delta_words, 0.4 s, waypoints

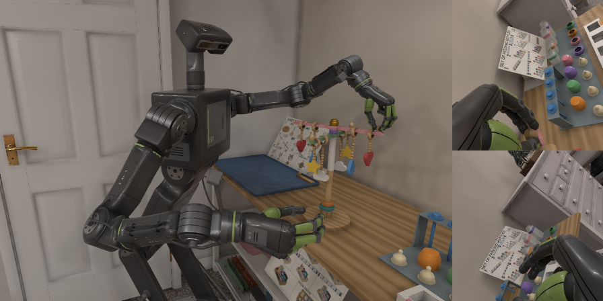R 164 283 538, 84 0 55, 55 8 -83, 30, tips 15 24 125, 24 69 126, 6 69 125, -10 40 66, -22 39 59. L 497 184 965, 10 99 1, -70 6 72, 8, tips 16 -36 123, 24 -58 125, 6 -61 124, -10 -43 56, -22 -42 51. Base. Camera 1383, 0 27 96, 100 0 0

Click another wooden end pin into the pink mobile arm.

R right 0 tipaway 0 open 1t500500500i500501500m500499500r500500499l500500500 L right 1 up 1 near 1 tipaway 0 close 8t501483493i498507498m500512495r500500500l501501501 B500500500
